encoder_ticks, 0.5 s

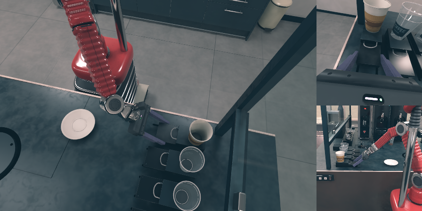R joints -36 28 106 -105 -40 -113, 458 522 27, 0 76 -65, 100 0 0, 86. Camera 742 538 806, -46 -8 -88, -22 97 3
1642,2364,3252,854,1595,763,86

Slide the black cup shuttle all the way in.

1663,2349,3273,841,1581,755,74
